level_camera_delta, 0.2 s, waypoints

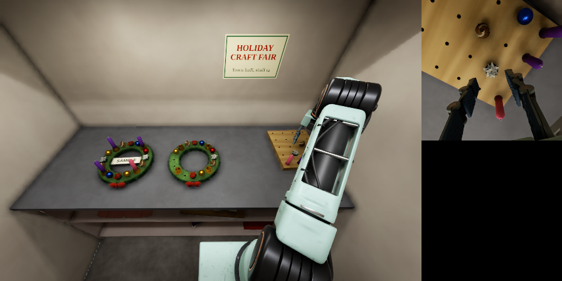R 485 604 566, 0 100 0, 75 0 -66, 53. Base. Camera 726, 0 72 70, 100 0 0

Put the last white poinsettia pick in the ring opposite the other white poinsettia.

R500537500 B500500500
